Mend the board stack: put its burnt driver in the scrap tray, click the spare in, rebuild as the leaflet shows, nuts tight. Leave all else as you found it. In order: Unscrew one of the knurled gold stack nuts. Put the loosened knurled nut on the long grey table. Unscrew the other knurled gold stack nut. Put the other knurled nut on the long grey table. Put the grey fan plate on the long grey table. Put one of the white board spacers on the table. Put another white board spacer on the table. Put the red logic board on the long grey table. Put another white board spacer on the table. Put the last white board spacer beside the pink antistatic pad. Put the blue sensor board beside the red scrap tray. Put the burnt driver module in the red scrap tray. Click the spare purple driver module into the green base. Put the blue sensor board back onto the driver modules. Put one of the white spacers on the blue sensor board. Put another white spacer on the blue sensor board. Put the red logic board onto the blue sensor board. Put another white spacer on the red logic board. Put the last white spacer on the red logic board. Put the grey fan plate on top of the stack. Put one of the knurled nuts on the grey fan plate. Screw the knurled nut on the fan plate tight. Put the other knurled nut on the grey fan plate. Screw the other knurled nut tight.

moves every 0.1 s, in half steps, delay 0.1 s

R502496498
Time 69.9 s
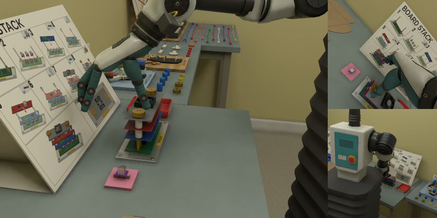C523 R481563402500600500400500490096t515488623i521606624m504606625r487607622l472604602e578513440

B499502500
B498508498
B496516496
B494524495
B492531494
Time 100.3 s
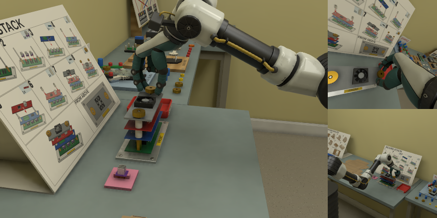C523 R497566436500600500423500564029t515524624i524570626m506567625r490540566l478539560e588548402

Rt500504500i500495500m500495500
Rt500504500i500494500m500495500
Rt499500500i500494500m500500499
Ri500494500
Rt500504499i499498499m500497499
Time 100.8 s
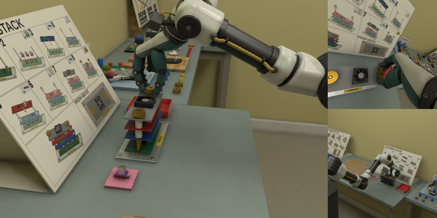C523 R497566436500600500423500564021t515527625i524562626m506564626r490540566l478539560e588548402

R504496497t501512497i499496498m500493498r500500498l501500498
Rt501513497i499496498r500500497
R504496497500496500500t501514497i499494498m500493498l501500497
R502496498500464500500i498493498m500492498r500500497l501500497
R502496500500426500500m500492497r500500497
R502496500500400500500t500513496i499494498r500500497l500500498
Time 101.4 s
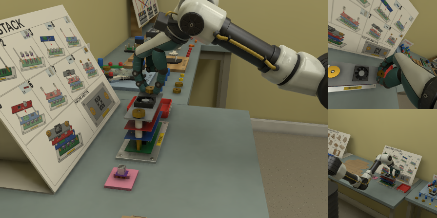C523 R497566436500600500414500551018t517529625i524561625m506563626r490540563l479539556e589548403

R502496500500392500500t497515496i499493498m500492497r500500497l500500498
R502494498498412502500t495517495i499491497l500500498
R503490495498440502500t495518494i498489496m500493497r500500497l500501498
R502490498500458500500i499491497m499492497l500501498
R502488500500460500500t493518494m499491496r500501498
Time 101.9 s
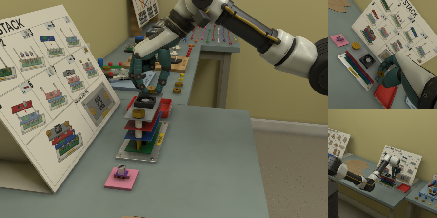C523 R497566436500600500402500480016t520530625i523560625m506562625r491540559l479540553e591545418

R502484500498460500500i499493498l500501499
R502482502498462502500
R501480504500476502500t491517494i499496499r499501499l500501499
R501480504
R498480502i500499500m500488495r499501499l500501499
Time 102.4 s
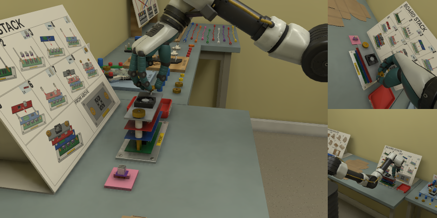C523 R497564436500600500412500453012t516533624i523556624m506563626r490541557l478541551e588539422

R504480501t497511497i500499500m500487495r500501499
R527474503500514500500t500506499i500501501m500486494
R557474507500528500500t500501500i501503501m500488495r500502499
R584488513500536500500t501502500i500500499m500489495
R599506516500536500500t501506498i500498499
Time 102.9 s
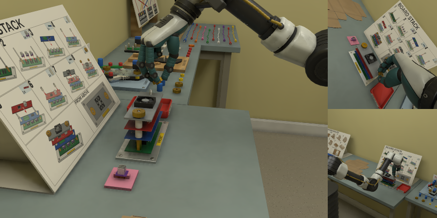C523 R504559438500600500406500465012t513533624i523557625m506562626r490543556l478542551e593542425

R603528516500536498500t502511497i499497499
R601544514500536498500t502513496i499497499m499491495
R590558512500536500500t501514496i499497499m499489495
R582568510500536500500t501514495i499497499m499487494
R561572508500534498500
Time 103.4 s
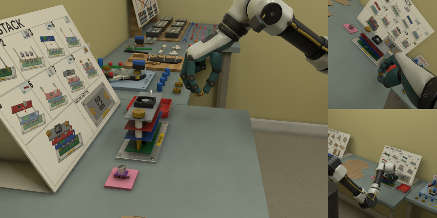C523 R529570442499600500400499496008t514534623i522553623m506562626r490543556l478542551e623553440

R540572504500534498500i500498500m500485493
R518562500500524500500t502514496m500488495
R506546499t502512496i500499500
R502530500t501508498i500501500m500490496
R502520498
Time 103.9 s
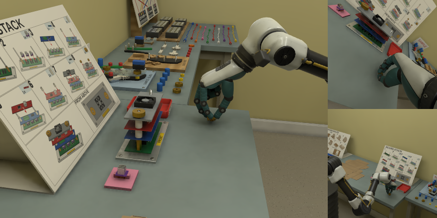C523 R536586443500600500401500516006t516537623i522552623m506563627r490543556l478542551e637560437

R502512500t500509497
R502512500t500511496i500499500m500488495
Rt500512496m499488495
R502508500t499513495i500498499m499488495
hold
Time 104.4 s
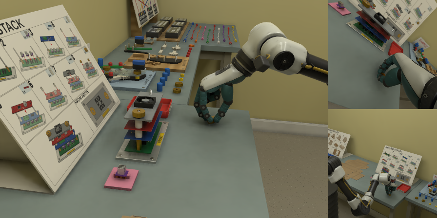C523 R536587442499600500401499516005t518537623i522552623m506562626r490543556l478542551e637561435

Rt499512496i500498499m500487495
Ri499496499
Rt499493504i501502502m501502503r500497508l501498507
Rt499495503i501500502m500501503r500497511l501497509
Rt499497503i501499502m500500503
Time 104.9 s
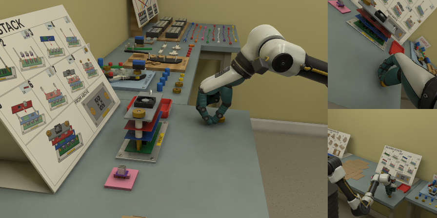C523 R536589443500600500401500516000t516541623i523554625m507552624r490541559l479540554e638561435

Rm500500501r500500502l500500502
R502492498t500486500i500515499m500516500r500500501l500500501
R502486498t500478500i501523499m500524500
R502476498i500521499
R502466500
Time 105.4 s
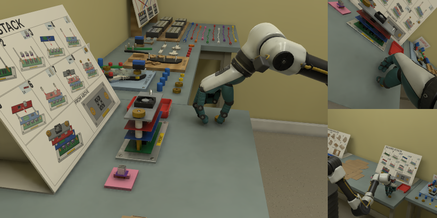C523 R536587442500600500401500516030t515525625i524569625m507569625r490540566l479539559e637561435

R490454490
R472446473
R452440455
R439436443
R429434435
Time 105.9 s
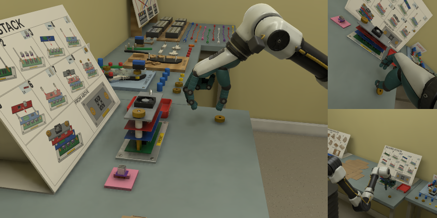C523 R529575437500600500401500516044t515517624i524576625m506576626r490540566l479539560e628561430

R427436433
R424444430
R422452428
R419466425
R417480425
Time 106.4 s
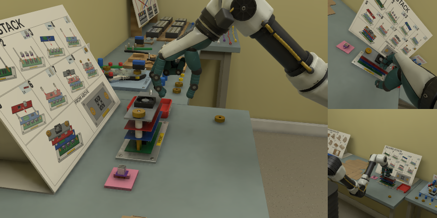C523 R509562420500600500401500516044t515517624i524576625m506576626r490540566l479539560e599558405

R422496428
R432508436
R454516456
R482522481
R499520496
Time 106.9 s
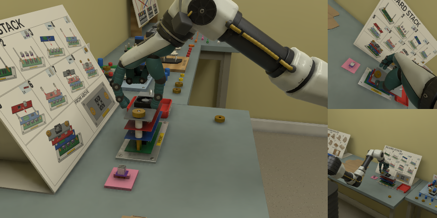C523 R492563405501600500401501516044t515517624i524576625m506576626r490540566l479539560e586548388

R502514502
R502506500
hold
hold
hold
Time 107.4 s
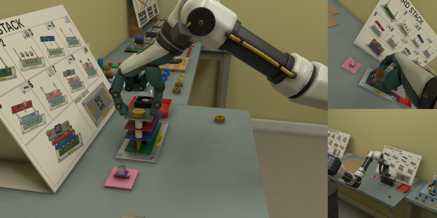C523 R492566405500600500401500516044t515517624i524576625m506576626r490540566l479539560e587549388

R518496507
R533496512
R531496502
R517496482
R507496474i499496500
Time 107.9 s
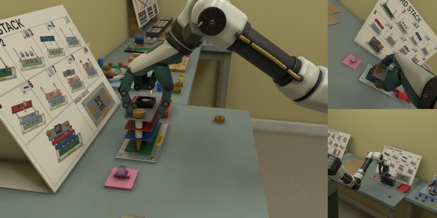C523 R496566406499600500401499516046t515517624i524581626m506576626r490540566l479539560e590552389

R505498473i499494500
R505498473i499493500
R505498473m501495499
R507498476m501491498
R512498477i500501500m501489498
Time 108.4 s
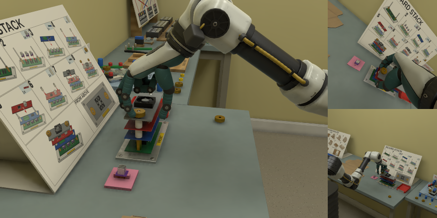C523 R496566401499600500401499516047t515517624i523574626m506584627r490540566l479539560e591552384

R520498479m500488498
R527498484m500487497
R527498494i500501500m499489497
R521498502m499494498
R510498510m499503501
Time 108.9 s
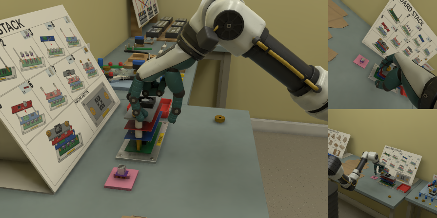C523 R501566397500600500401500516041t515517624i523576626m507570623r490540566l479539560e594555381

R504496520m500506502
R499496525
R496498529m500507502
R495500527m499509503
R497502525m499511503
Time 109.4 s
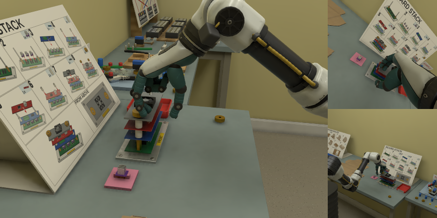C523 R502565402499600500401500516039t515517624i524574625m507569623r490540566l479539560e594555385

R497502527i499504500m499512503
R495502526i499508501m500513503
R494502520i500512501
R491502516i500514502m500498500
R482502514i500517502m500494499
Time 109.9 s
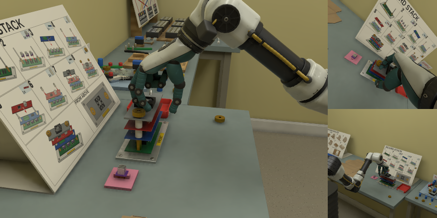C523 R501565408499600500401499516042t515517624i523566624m506583627r490540566l479539560e593555390

R476502511i501518502
R476502501i502515501
R483496495i501503500
R492494483i500494500
R501494475i500492500
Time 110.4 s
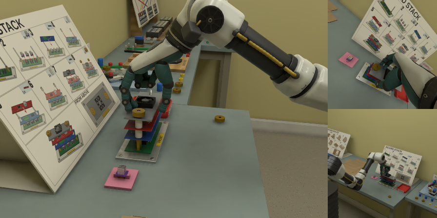C523 R496566410500600500401500516048t515517624i524584626m506577626r490540566l479539560e590552392

R506496470i500493500
R508496472
R506498470
R505498473i500493499
R505498474i500493499m501497499
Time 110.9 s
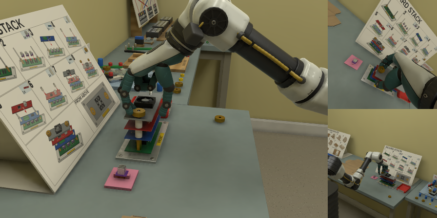C523 R496566404499600500401499517048t515517624i524580626m505580626r490540566l479539560e590552387

R505498476i500494499m501494498
R508498478i500499500m502491498
R512498479i500502501m501489498
R521498481m500488498
R528500486i500502500m499488498
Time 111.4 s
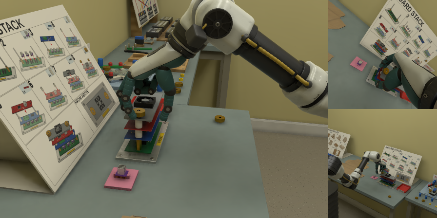C523 R497566398499600500401499516046t515517624i524575625m507581626r490540566l479539560e591553383

R527498494m499489498
R521498502m499495499
R511498512m500503501
R504496522m500506501
R499496527m500506501
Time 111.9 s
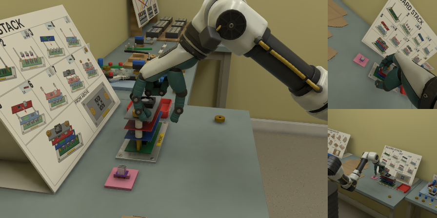C523 R502566399500600500401500516041t515517624i524576625m507570624r490540566l479539560e594555382

R496498531m499508502
R495500527m499510502
R497500525m499512503
R497502525m500513504
R495502527i498508501m500513503
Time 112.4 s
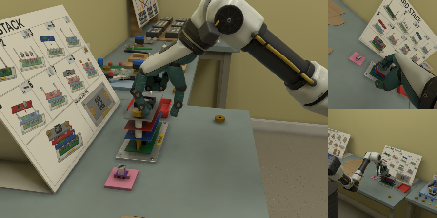C523 R502565404500600500401500515038t515517624i525568624m505572624r490540566l479539560e594555387

R492500522i498512502m501510502
R490500518i499515502m501500500
R482498514i500518502m500495499
R475498509i501519502m500494499
R476498501i502514501m500496499
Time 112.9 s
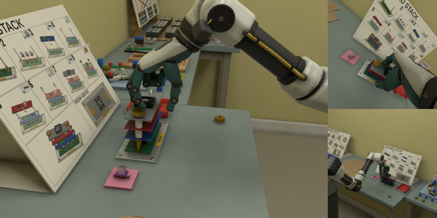C523 R500566410500600500401500516046t515517624i522577625m506579626r490540566l479539560e593554392

R483496497i501502501m500498500
R495496485i501493500m500499500
R501494475i500491500
R504494469i500493499
R507496472
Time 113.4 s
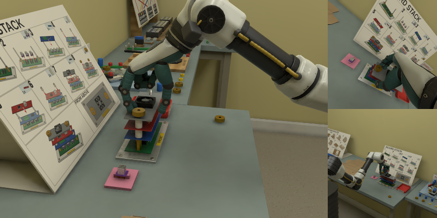C523 R496566407500600500401500516046t515517624i523580626m506577625r490540566l479539560e590552390

R508498480i500495499
Ri500494499
Ri500493499m500497499
Ri500492499m500496499
R505498495i500491499m500495499
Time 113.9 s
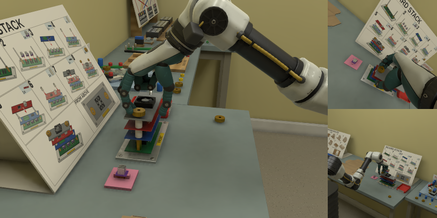C523 R496566404499600500401499517048t515517624i524580625m506579626r490540566l479539560e590552387

R505498487i500491499m501495499
R504498481i499490499m501494499
R505498476m501493499
R508498478i499493500m501491499
R510498480i500499500m500489498
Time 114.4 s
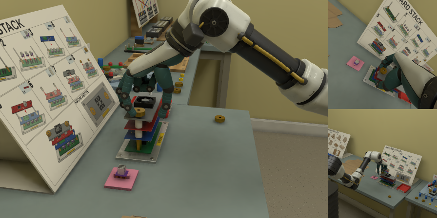C523 R496565401499600500401499516045t515517624i523571624m507582626r490540566l479539560e590552385

R512500481i500504501m500487497
R521500481i500506501m499486497
R528500486m499487497
R527498494m498490498
R521498502m499498500
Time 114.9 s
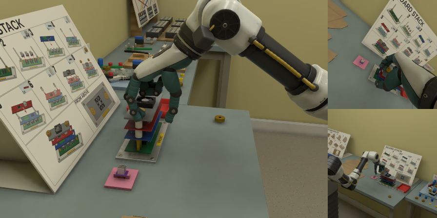C523 R500566397500600500401500516040t515517624i523575626m507569623r490540566l479539560e593554381

R513498512m500506502
R504496522m500508502
R499496525
R496498529m500509502
R493500528m500511503
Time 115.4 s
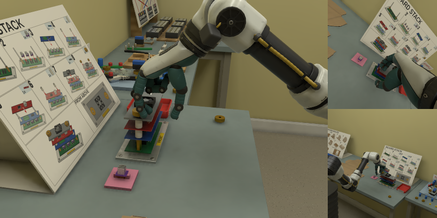C523 R502565401500600500401500516040t515517624i523576626m506568623r490540566l479539560e594555384

R495500526m500513503
R497502525i499505500m500514503
R497502525i499509501m500514503
R494500520i500513501m500510502
R491500516i500516502m500498500
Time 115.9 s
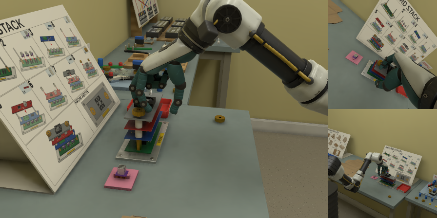C523 R502565407500600500401500516042t515517625i523566624m506582626r490540566l479539560e594555389

R482500514i500518502m500494499
R473500510i501519502m500493499
R474498501i502515500m500496499
R481496496i502503500
R495494485i501494500
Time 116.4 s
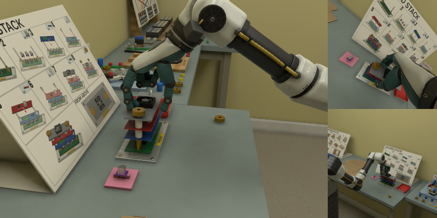C523 R497566410500600500401500516049t515517624i523585625m506577625r490540566l479539560e591553392

R501494475i500491500
R506494470
R506496470
R507498472i500495500
R505498474i500493500
